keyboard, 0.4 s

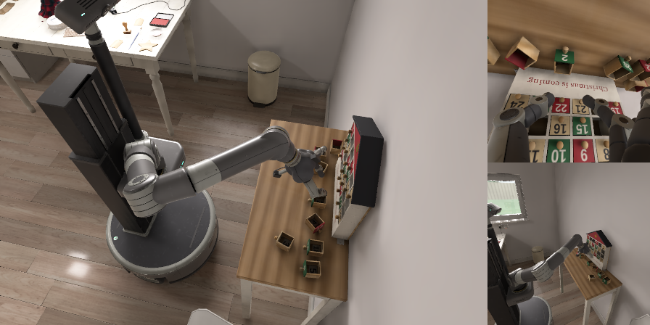R 264 924 576, 64 77 -1, 5 -2 100, 51, tips 0 -38 176, 30 124 157, 0 36 178, -30 125 157. Base. Camera 1050, 0 81 58, 100 1 0

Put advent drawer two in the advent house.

> a17 f49 s10 i1 e1 l1
